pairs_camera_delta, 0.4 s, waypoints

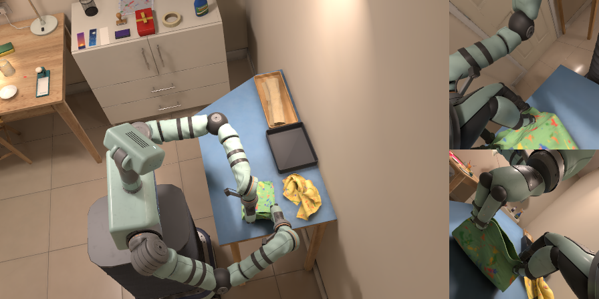R 196 249 1638, 2 9 100, -16 -98 9, 0, tips 13 29 105, 19 41 105, 3 41 106. L 95 269 1632, 3 25 97, -21 -94 25, 0, tips 13 -30 105, 18 -41 105, 3 -39 106. Base. Camera 1616, -9 -52 -85

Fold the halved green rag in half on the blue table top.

R: position x=-4 y=-35 z=+8 rotation rx=-10.4 ry=+2.0 rz=+0.4 thumb thumb_x=+1 thumb_y=+15 thumb_z=-5 index index_x=-2 index_y=-9 index_z=-4 middle middle_x=+1 middle_y=-4 middle_z=-2 | L: position x=-4 y=-36 z=+8 rotation rx=-8.6 ry=+1.8 rz=+0.3 grip=+1 thumb thumb_x=+1 thumb_y=-12 thumb_z=-4 index index_x=-1 index_y=+7 index_z=-3 middle middle_x=+1 middle_y=+4 middle_z=-2 | base forward=+0 left=+0 turn_left=+0.0
